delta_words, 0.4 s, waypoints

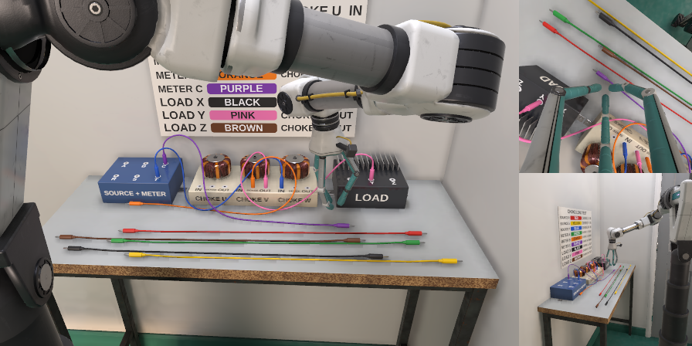R 162 546 803, 14 99 0, -99 14 1, 16, tips 0 -16 200, 12 7 199, -12 7 200. Base. Camera 616, -2 50 87, 100 3 0

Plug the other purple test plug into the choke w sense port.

R right 0 tipaway 0 open 11t500487500i502501500m498501500 B500500500
